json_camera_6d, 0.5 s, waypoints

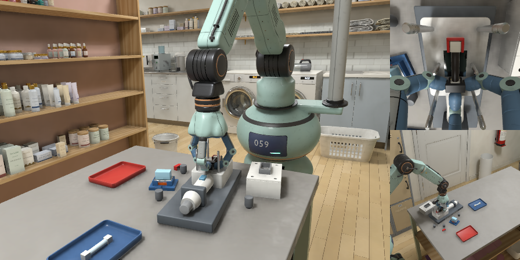R 34 97 734, 3 97 25, 64 18 -75, 16, tips 0 -20 132, 17 12 132, -6 4 126. Base. Camera 1145, -3 -97 -26
{"arm": {"position": [0.034, 0.097, 0.734], "rotation": [0.767, -0.184, 0.615, 0.642, 0.177, -0.746], "gripper": 0.016, "thumb": [0.000, -0.020, 0.132], "index": [0.017, 0.012, 0.132], "middle": [-0.006, 0.004, 0.126]}, "base": [0.000, 0.000, 0.000]}

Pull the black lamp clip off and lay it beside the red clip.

{"arm": {"position": [0.033, 0.086, 0.730], "rotation": [0.768, -0.183, 0.614, 0.640, 0.177, -0.748], "gripper": 0.001, "thumb": [0.000, -0.011, 0.126], "index": [0.004, 0.001, 0.122], "middle": [-0.004, 0.002, 0.124]}, "base": [0.000, 0.000, 0.000]}
